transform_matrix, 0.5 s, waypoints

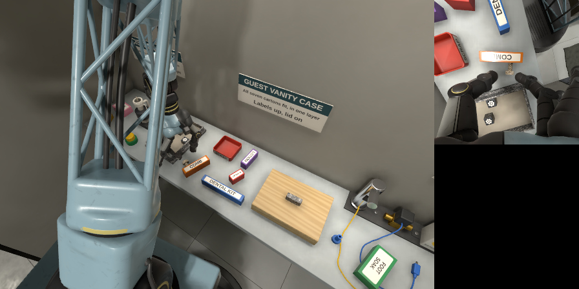R 500 176 79, -15 -22 -96, -85 53 1, 36, tips 0 -31 176, 30 125 157, 0 28 178, -30 120 161. Camera 102 -169 745, 55 29 -78, 41 -91 -5
matrix: -0.512 -0.846 -0.148 0.500 -0.817 0.533 -0.219 0.176 0.264 0.009 -0.964 0.079; gripper: 0.036; thumb: 0.000 -0.031 0.176; index: 0.030 0.125 0.157; middle: 0.000 0.028 0.178; ring: -0.030 0.120 0.161

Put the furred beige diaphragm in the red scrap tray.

matrix: -0.561 -0.815 -0.148 0.493 -0.795 0.580 -0.177 0.180 0.230 0.018 -0.973 0.057; index: 0.030 0.125 0.156; ring: -0.030 0.124 0.156
